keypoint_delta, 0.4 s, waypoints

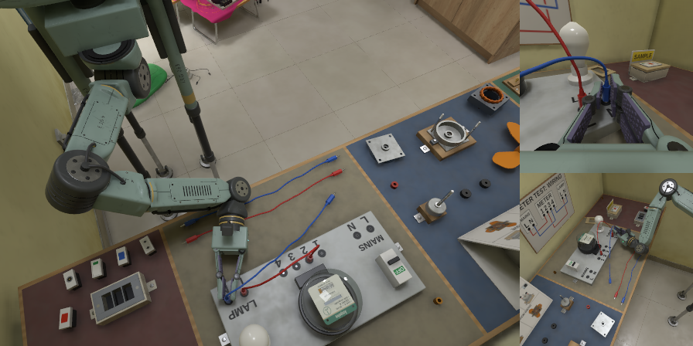R -102 774 137, -2 8 -100, -100 -1 2, 13. Base. Camera 836, -3 86 50, 100 4 0

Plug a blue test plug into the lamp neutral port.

R501510499487509501512509501 B500500500
